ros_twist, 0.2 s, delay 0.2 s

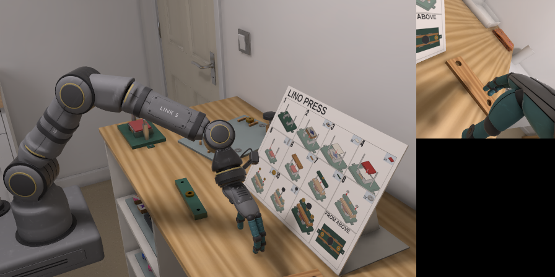R 439 -373 1033, -1 0 -100, -5 -100 0, 72, tips 13 -3 104, 20 81 105, 6 81 105. Base. Camera 64 -1092 1652, 35 83 -43, 91 -42 -7

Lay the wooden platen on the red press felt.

twist: {linear: {x: 0.024, y: -0.119, z: -0.081}, angular: {x: 0.04, y: 0.00, z: -0.12}}
gripper: {position: 0.072}
thumb: {thumb_x: 0.000, thumb_y: 0.000, thumb_z: 0.000}
index: {index_x: 0.000, index_y: 0.000, index_z: 0.000}
middle: {middle_x: 0.000, middle_y: 0.000, middle_z: 0.000}
cmd_vel: {linear: {x: 0.000, y: 0.000}, angular: {z: 0.00}}
